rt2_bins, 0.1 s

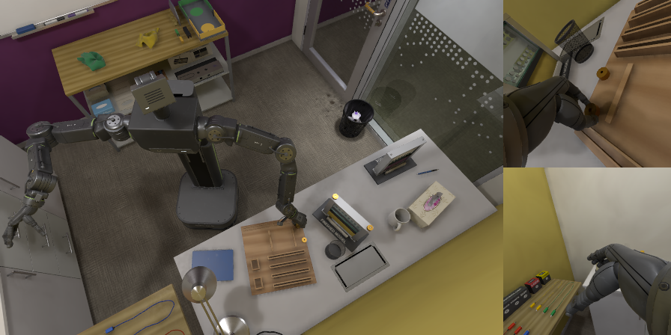R 562 -401 1296, 80 28 -53, 47 -84 27, 81, tips 13 -10 103, 18 89 104, 3 90 105, -11 90 102, -24 88 86. L 347 605 774, 0 -1 -100, -34 -94 1, 10, tips 13 -23 105, 12 -55 105, 6 -37 56, -8 -34 50, -18 -33 45. Base. Camera 742 405 2291, -43 -3 -90, -4 100 -2

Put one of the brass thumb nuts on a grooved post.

0 128 128 128 128 128 128 0 128 128 128 128 128 128 128 128 128 128 128 128 128 128 128 128 128 133 128 128 128 255 128 128 128 128 128 128 128 128 128 128 128 128 128 128 128 128 128 128
